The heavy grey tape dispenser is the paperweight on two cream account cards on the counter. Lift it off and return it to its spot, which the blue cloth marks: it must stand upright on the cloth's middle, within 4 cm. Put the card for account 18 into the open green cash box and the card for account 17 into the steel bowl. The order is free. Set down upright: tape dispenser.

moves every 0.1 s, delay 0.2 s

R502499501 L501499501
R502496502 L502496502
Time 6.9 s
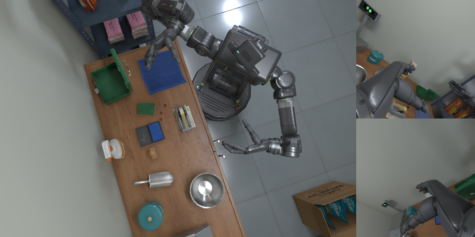C582 R490711335514507401401507486096t515488623i521606624m504606625r487607622l472604602e473761428 L562726270428512568569507572096t515512623i521394624m504394625r487393622l472396602e650793260

R503490503e504491507 L503490503e502491503
R503483504499500501500e507482513 L503482504499500501500e504482506
R504476505e509475516 L503475504e505475509
R503473504e510470515 L503473503e504472509
R501471501e510467513 L502472501e502470508
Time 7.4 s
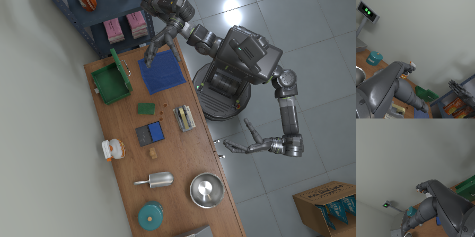C582 R491706336514507401401506486096t515488623i521606624m504606625r487607622l472604602e474757430 L562721271428512568569508572096t515512623i521394624m504394625r487393622l472396602e650789261

R501474499e509469512 L501474499e501473508
R501477499e507472511 L500478499e502475507
R501478500e506474510 L500479499e502477507
R500478500e506474509 L501478500e502476507
R501480500e505475508 L501480500e502478507
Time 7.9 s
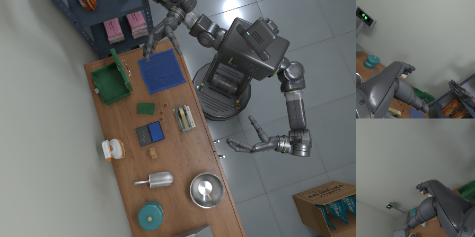C582 R491693337514507401401506486096t515488623i521606624m504606625r487607622l472604602e479742437 L562708271428512568569508572096t515512623i521394624m504394625r487393622l472396602e652775265

R500479499e506473508 L501479499e502477507
R500478498e507471509 L500478498e502476506
R500478498e507472508 L500479498e501476506
R501478499e506473507 L500480499e501477505
R501479498e506473507 L500480499e501478505
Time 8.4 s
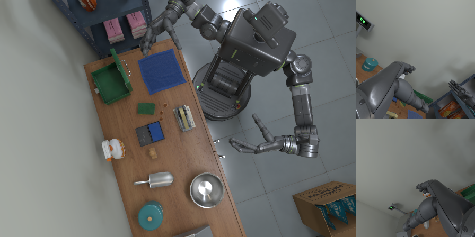C582 R491682336514507401401506486096t515488623i521606624m504606625r487607622l472604602e482728442 L562697271428512568569508572096t515512623i521394624m504394625r487393622l472396602e653762269

R500482498e505474507 L500482498e502479505
R500487498501500500500e503479506 L500488498501500499500e503484505
R500493498e503487504 L501494498e503491503
Re502495502 L501499498
hold
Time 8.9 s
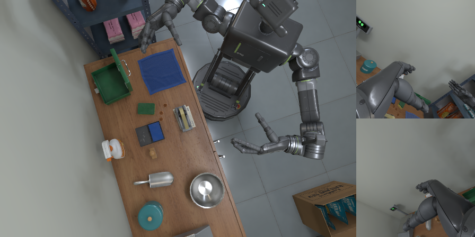C582 R491674336514507401401506486096t515488623i521606624m504606625r487607622l472604602e485714445 L562688270428512568569507572096t515512623i521394624m504394625r487393622l472396602e654752271

hold
hold
hold
L500500500
R501499500 L493508499498499499500
L478525498495498495500
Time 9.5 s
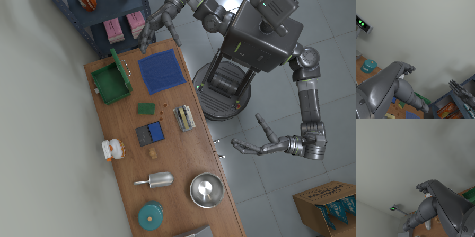C582 R490674335514508401401506486096t515488623i521606624m504606625r487607622l472604602e485713446 L562689270428512568569507572096t515512623i521394624m504394625r487393622l472396602e654751271

L461548498490498490500
L445572501484498485500
L436593506478499482500e472523503
L435607515473501480500e467527505
L440614525470505480500e467527507
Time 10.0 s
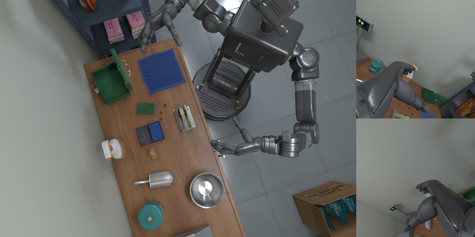C582 R491674335514508401401506486096t515488623i521606624m504606625r487607622l472604602e485713446 L544713269430535562569508572096t515512623i521394624m504394625r487393622l472396602e649755271

L449614534467509481500e468527510
L459608541466512483500e469528512
L469594544468514486500e472526513
L479577543472514489500e476522513
L486557536477513493500e481517512
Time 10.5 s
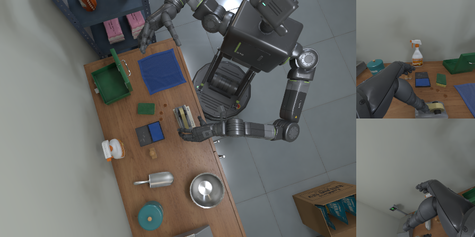C582 R490674335514508401401506486096t515488623i521606624m504606625r487607622l472604602e485713446 L517772284457583536582520553096t515512623i521394624m504394625r487393622l472396602e632769276

L492538526484510496500
L497519514492505498500
hold
L501500500
hold
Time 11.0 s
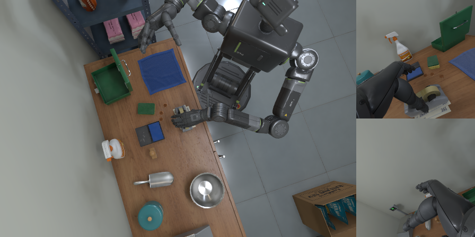C582 R490674335514508401401506486096t515488623i521606624m504606625r487607622l472604602e485713446 L512795297470594515592524532096t515512623i521394624m504394625r487393622l472396602e624777281

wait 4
L502498499
hold
hold
hold
L502508499504502502500t500496501i500504501m500504500r500505500l500503502
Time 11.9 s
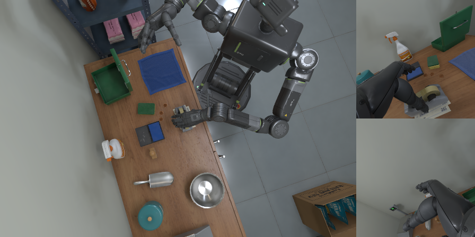C582 R490674335514508401401506486096t515488623i521606624m504606625r487607622l472604602e485713446 L512795297470594516592524532096t515512623i521394624m504394625r487393622l472396602e624777281

L502520499507503505500m500505500
L502536498507502505500i500505501m500505500r500505500l500503502
L501546499505502503500t500493500i500506500m500505500r500505500l500504502
L501545500503501502500t500494500m500505500r500505500
L501535500t500495500i500504500m500505500r500505500l500503501
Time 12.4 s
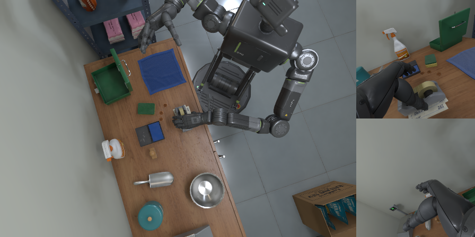C582 R490674335514508401401506486096t515488623i521606624m504606625r487607622l472604602e485713446 L512805297466591524591526531093t515508624i521400625m504399625r488399622l472399604e628782282

L501519500t500495500i500505500m500505500r500505500l500501501
Lt500494500i500505500m500505500r500505500
Lt500494500i500505500m500505500r500505500l500504502
Lt500494500i500505500m500505500r500505500l500501500
Lt500494500i500505500m500505500r500505500l500502501
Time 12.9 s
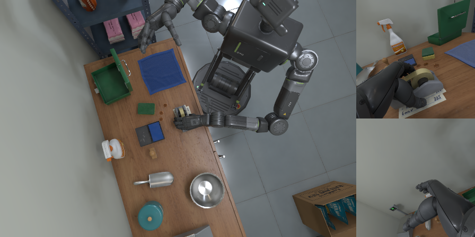C582 R490674335514508401401506486096t515488623i521606624m504606625r487607622l472604602e485713446 L512817297465590526591527531075t515498624i521408625m504407625r488407622l472402606e630789286

Lt500495500i500505500m500505500r500505500l501503501
Lt500495500i500505500m500505500r500505500l501509503
Lt500495500i500505500m500505500r500505500l500502501
Lt500501500i500505500m500505500r500505500l500504501
Lt500501500i500505500m500505500r500505500l500506500
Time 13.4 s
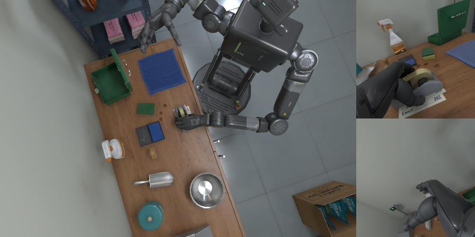C582 R490674335514508401401506486096t515488623i521606624m504606625r487607622l472604602e485713446 L512817297465590526591527531061t515491624i521416625m504415625r488415622l473410609e630789286

Li500499500m500505500r500505500
Li500499500m500505500r500505500l500505500
Lt500499500i500501500m499500500r500504500l500506500
Lt500483499i500509499m500503499r500502500l500506500
Lt502467495i500517498m500507498r500503499
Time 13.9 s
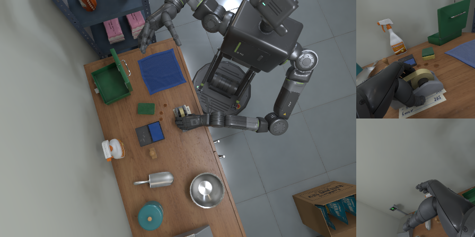C582 R490674335514508401401506486096t515488623i521606624m504606625r487607622l472604602e485713446 L512817297465590526591527531059t515493624i521417625m504421625r488421622l473417609e630789285

Lt503456489i500522496m501511497r500506499l500503500
Lt503458489l500504500
Lt503457488i499524495m500513497
hold
Lt501458488l500504500
Lr501506499
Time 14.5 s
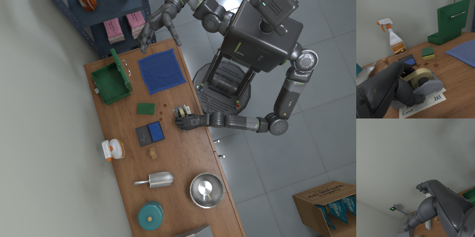C582 R490674335514508401401506486096t515488623i521606624m504606625r487607622l472604602e485713446 L512817297465590526591526531053t517489624i521420625m504421625r487422621l472421609e630789285

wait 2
L500489502e497500501
L498477505e494496499
L494464515500501501500t500457488l501504500
L490459525500503501500
L485470539500506500500
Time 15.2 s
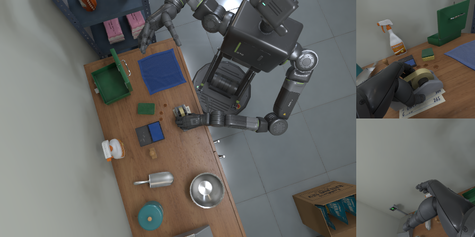C582 R490674335514508401401506486096t515488623i521606624m504606625r487607622l472604602e485713446 L512814298465590526591526531053t517490625i520420625m503422625r488423621l472423609e629789285

L482486546500508500500
L481496550500509500500
L480497550500509500500t499457488
L480497551500509500500
L480496551500508501500e467483510
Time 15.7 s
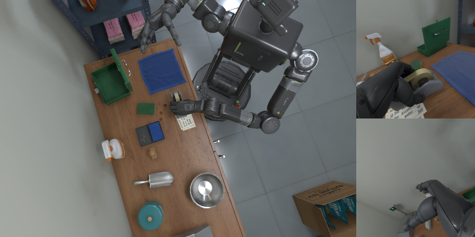C582 R490674335514508401401506486096t515488623i521606624m504606625r487607622l472604602e485713446 L504803318468590530594526521053t517490625i520421625m503422625r488423621l472423609e616785288

L480496551500508501500e466469505
L480496550500509500500e463461507
L480497550500509500500t498457488m501512498l502504500e463468515
L480499549500508500500e465482523
L482507547500507500500e470497529
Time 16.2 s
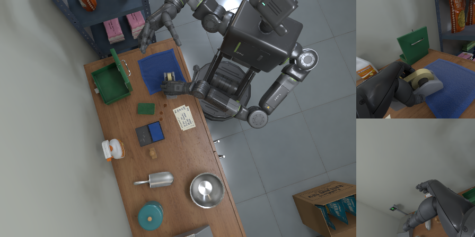C582 R490674335514508401401506486096t515488623i521606624m504606625r487607622l472604602e486713446 L493803345473590534596526506053t516490625i520421625m503422625r488423621l472423609e599775293

L485516540500506501500e477511531
L491522526500504501500i500522495m501511497l501503500e487518526
L496525512e494518517
L500520503e498512509
L501513500
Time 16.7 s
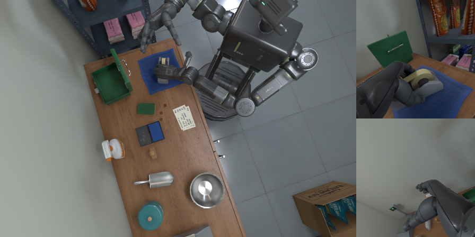C582 R490674336514508401401506486096t515488623i521606624m504606625r487607622l472604602e486712446 L484810367477590537596526494053t515490625i520421625m504422625r488423621l473422609e586775306

L501505499
hold
hold
hold
hold
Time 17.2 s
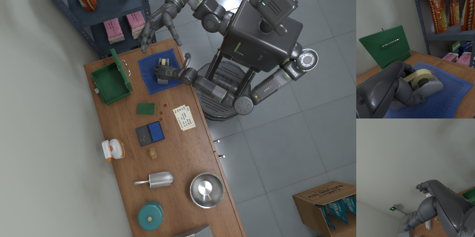C582 R491674335514508401401506486096t515488623i521606624m504606625r487607622l472604602e486712446 L484816368477590537596527495053t515490624i520421625m504422625r488423621l473422609e586778308

L501497499
hold
hold
hold
L501497499500500500500
hold
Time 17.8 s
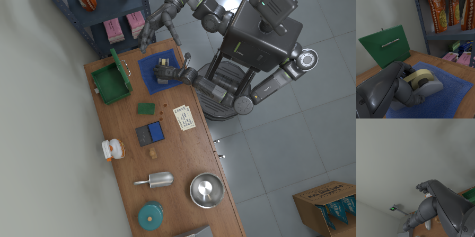C582 R490674336514508401401506486096t515488623i521606624m504606625r487607622l472604602e486713446 L484816368478590537596526495053t515490624i520421625m504423625r488423621l473422609e586778308

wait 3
Lt500456488i500521496l500503501
hold
hold
L501499500t500464492i500517497m501509498r500504500l500502500
Lt499486499i500507500m500503500r500502500l500501500
Lt500501500i500499500m500499500r500499500l500499500
Lt500501500i500499500m500499500l500499500
Lt500501500i500498500m500498500r500498500l500498500
Lt499501500i500498500m500498500r500497500l500497500
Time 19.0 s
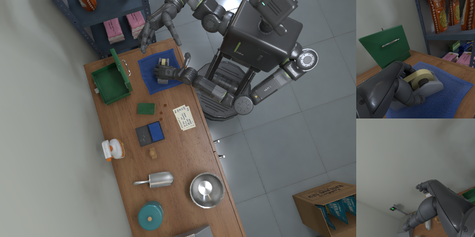C582 R490674336514508401401506486096t515488623i521606624m504606625r487607622l472604602e486712446 L484816368478590537596526495056t515492625i521420626m504422626r488422622l472422609e586778308

Lt500504500i500496500m500495500r500495500l500494500
Lt500507500i500490500m500490500r500490500l501492500
Lt500504500i500490500l501493500
Lt500501500i500496500m500495500
L501499499t500498500i500501500r500498500l500497499
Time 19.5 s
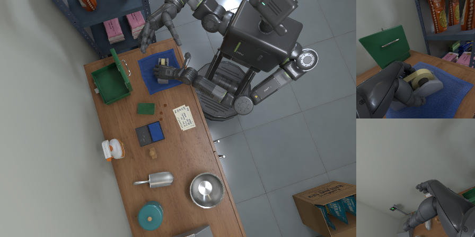C582 R490674336514508401401506486096t515488623i521606624m504606625r487607622l472604602e486713446 L484816368478590537596526495067t515496625i521414626m504415626r487416622l472414610e586778308

L501492499
L501481499t500498500
L501466499
L502454498
L508451492e500466484
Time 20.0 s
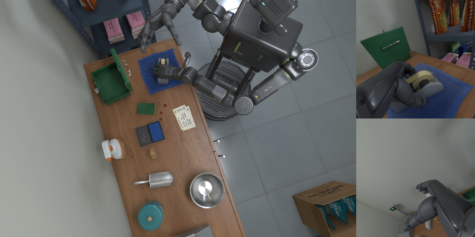C582 R490674336514508401401506486096t515488623i521606624m504606625r487607622l472604602e486713446 L484812368478590537596526495071t515497625i521410626m504410626r487410622l473410609e586776307

L516456485e507465477
L519468481e512469476
L518480484e511474481
L511490490e507484489
Le502494497
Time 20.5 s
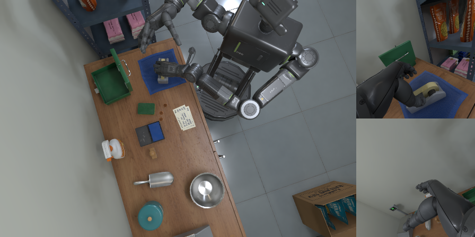C582 R490674336514508401401506486096t515488623i521606624m504606625r487607622l472604602e486713446 L489791363477590537596526495071t515496625i521410626m504410626r487410622l473410609e588761298

hold
hold
hold
hold
hold
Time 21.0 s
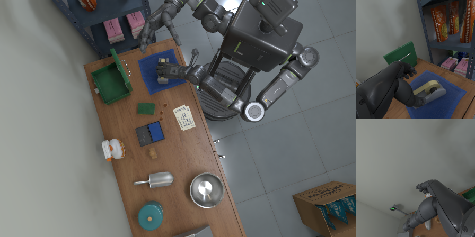C582 R490674336514507401401506486096t515488623i521606624m504606625r487607622l472604602e486713446 L491789361478590537596526495071t515496625i521410626m504410626r487410622l473410609e590757295

L502499500501500500500
L503498501504499499500
L504496503509498498500e502500498
L506494505515496496500e503499497
L509491507520495494500e505500495
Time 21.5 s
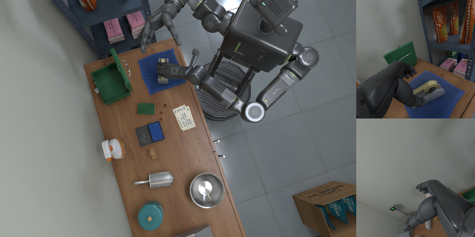C582 R490674336514508401401506486096t515488623i521606624m504606625r487607622l472604602e486713446 L492789361478589540597525496071t515496625i521410626m504410626r487410622l473410609e590757295

L511488508526494491500e507502494
L512484509531492489500e508503493
L512480507536491487500e510504492
L512476505540490485500e512505491
L511471501544488482500e513504491
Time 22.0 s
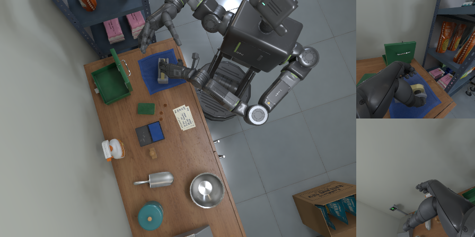C582 R490674335514508401401506486096t515488623i521606624m504606625r487607622l472604602e486713446 L496782367483566573598508515071t515496625i521410626m504410626r487410622l473410609e594758292

L511467496548487479500e515505490
L509465489552487477500e517505489
L507465481555487475500e518506489
L505467472558486473500e520507489
L504470464561486471500e522507489
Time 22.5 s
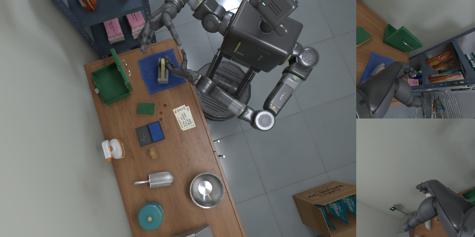C582 R490674335514508401401506486096t515488623i521606624m504606625r487607622l472604602e486713446 L501764366475498597587456522071t515496625i521410626m504410626r487410622l473410609e602760286

L502475456564486470500e522507490
L502484450565486470500
L503494445566486470500
L505504444566487471500
L507513444567487472500
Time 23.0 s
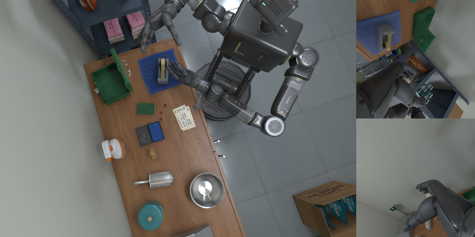C582 R490674335514508401401506486096t515488623i521606624m504606625r487607622l472604602e485713446 L500749342434437541552423464071t515496625i521410626m504410626r487410622l473410609e613762280

L511523446567486472500
L515531450566485473500e525502493
L520537457564484475500e524501494
L523540465562483477500e523502495
L527542472559482478500e523503497
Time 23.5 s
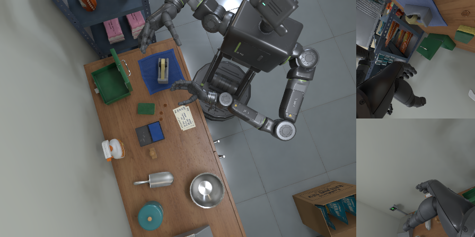C582 R490674335514508401401506486096t515488623i521606624m504606625r487607622l472604602e485713446 L505762312410480461543482411071t515496625i521410626m504410626r487410622l473410609e627765276

L530542479555482479500e522503498
L532540486551482481500e521502498
L532537493547482482500e519501498
L531533497542482483500e517500499
L529528500537483485500e515500500
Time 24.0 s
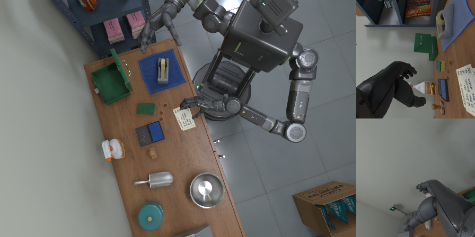C582 R490674335514508401401506486096t515488623i521606624m504606625r487607622l472604602e485713446 L520786300433559455573539443071t515496625i521410626m504410626r487410622l473410609e639767274

L528524502532484487500e514500500
L525520503527486488500e512500500
L522516503522488489500e509500500
L517511503517491492500e507499500
L513508503513493494500e505499500
